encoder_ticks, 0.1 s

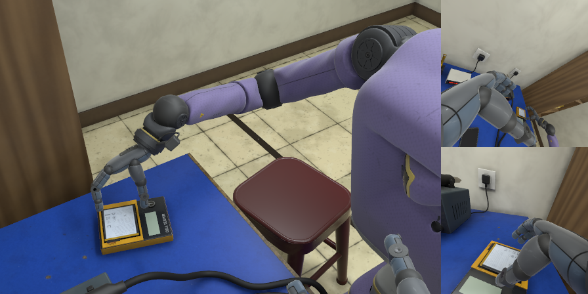R joints 28 50 -6 100 -129 53 -137, 612 -398 62, 30 44 -84, 92 -35 15, 71, tips 16 -3 106, 26 83 107, 7 83 107. L joints 71 20 -10 104 79 -86 87, 558 105 389, -21 -96 -15, -94 16 31, 83, tips 17 11 104, 26 -92 107, 7 -92 107. Torso joints 219. Camera 807 274 779, -41 -64 -65, -85 53 0
2362,2622,1976,3191,575,2648,487,71,16,-3,106,26,83,107,7,83,107,2856,2277,1929,3232,2945,1071,3037,83,17,11,104,26,-92,107,7,-92,107,219

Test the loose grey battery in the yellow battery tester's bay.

2266,2638,2031,3247,519,2577,503,71,16,-3,106,26,83,107,7,84,107,2856,2277,1929,3232,2945,1071,3037,83,17,11,104,26,-92,107,7,-92,107,219
